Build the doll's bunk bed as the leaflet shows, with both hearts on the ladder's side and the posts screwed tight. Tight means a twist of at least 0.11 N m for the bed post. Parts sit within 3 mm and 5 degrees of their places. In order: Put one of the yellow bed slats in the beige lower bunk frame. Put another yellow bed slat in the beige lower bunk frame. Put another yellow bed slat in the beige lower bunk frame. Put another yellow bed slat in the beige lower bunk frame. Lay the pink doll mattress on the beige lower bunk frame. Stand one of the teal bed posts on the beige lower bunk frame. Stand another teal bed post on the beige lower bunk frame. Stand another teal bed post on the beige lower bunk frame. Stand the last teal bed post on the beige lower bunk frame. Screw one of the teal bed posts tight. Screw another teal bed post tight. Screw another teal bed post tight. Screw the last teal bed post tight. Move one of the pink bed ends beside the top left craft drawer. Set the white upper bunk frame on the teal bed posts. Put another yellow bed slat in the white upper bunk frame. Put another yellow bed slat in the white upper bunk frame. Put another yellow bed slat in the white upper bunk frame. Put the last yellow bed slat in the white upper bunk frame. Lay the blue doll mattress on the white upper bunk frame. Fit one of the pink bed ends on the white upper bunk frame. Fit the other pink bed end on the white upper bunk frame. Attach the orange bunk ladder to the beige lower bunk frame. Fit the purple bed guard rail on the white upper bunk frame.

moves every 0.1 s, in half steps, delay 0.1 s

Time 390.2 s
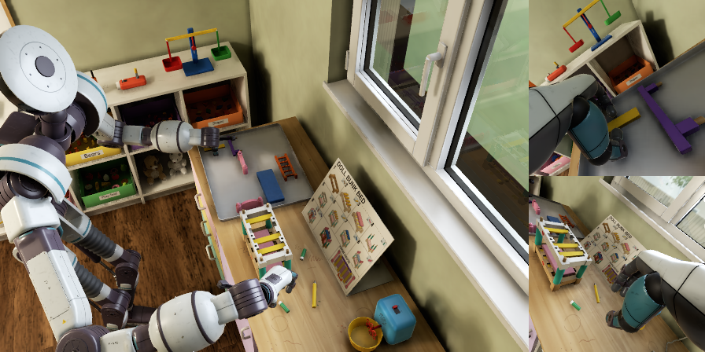C546 R493825442508599512563486577039t522528653i533588654m509588654e368801393 L420892685496598517526518405013t524466632i526420635m509445591e315845662

hold
hold
Lt500498501i500503500
Lt500496501i500505500
hold
Li500505500
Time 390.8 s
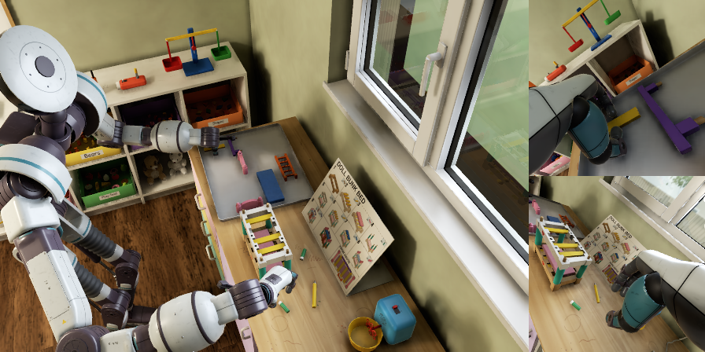C546 R492825442508599512563486577039t522528653i533588654m509588654e368801393 L420892685496598517526517405008t524462633i526421635m509446593e315845662

Li501505500
Li501505500
Lt500502500i500501499m500500499
Lt500499499i500503498m500500497
Lt501497498i501504497m500501496
Li501505498m500500496
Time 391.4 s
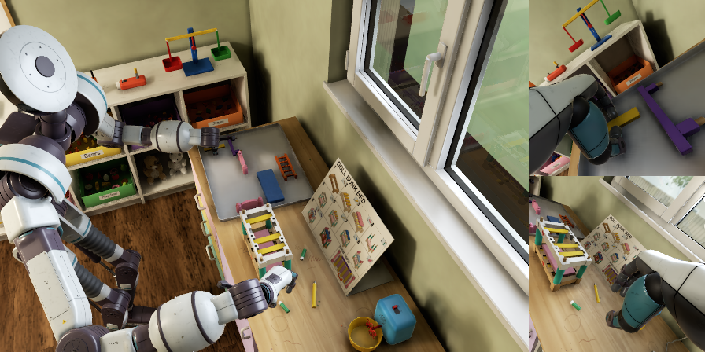C546 R492825442508599512563486577039t522528653i533588654m509588654e368801393 L420892685496598517526518405006t524462632i526424635m509445592e315845662

L502496493500504500500t501494499i501507498m500500496
L506482482500510500500t501495499m500500496e499490513
L513468462502522500500t501494499m500500496e498484519
L521458441502534500500i501506497m500500496e498480525
L528458419500544500500e498480525
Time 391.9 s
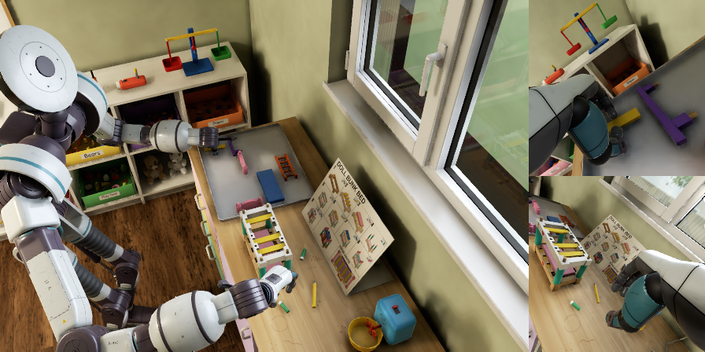C546 R493825442508599512563486577039t522528653i533588654m509588654e368800393 L421889682497598518519518404006t524462633i527425636m509446586e315844664

L533458408498552500500t500493497m500500496e503476530
L538460400498558500500e508474531
L539462398498560500500m500500497e512474532
L539460396498560500500m500499498e517476529
L539460398498560500500e524474529
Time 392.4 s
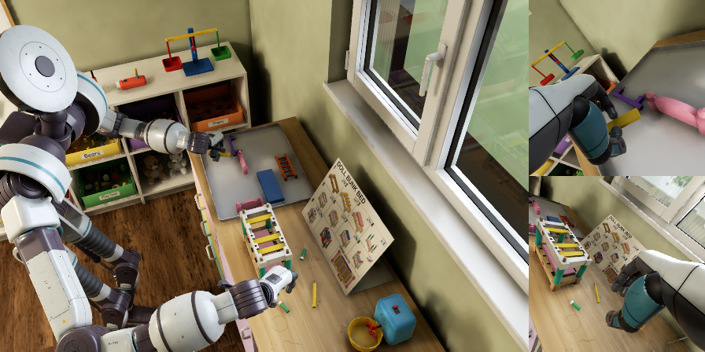C546 R493825442508599512563486577039t522528653i533588654m509588654e368801393 L430879659504598518476518405006t524462633i527425636m509446581e316838671

L541460397498560500500e529474528
L541460397498560500500e533476527
L541460397496560501500e537478524
L539460398496560501500e540478521
L541458399496560501500e545478518
